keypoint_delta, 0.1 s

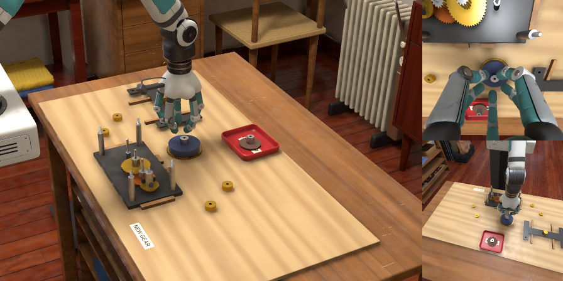R -67 892 1513, 0 100 -1, 46 1 89, 33, tips 0 -25 146, 24 -8 146, 15 20 146, -14 20 146, -24 -8 147. Base. Camera 1748, 1 53 85, 100 -1 0

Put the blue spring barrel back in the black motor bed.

R509507509503500506499499498t500500500i500500500m500500500r499500500l500500500 B500500500
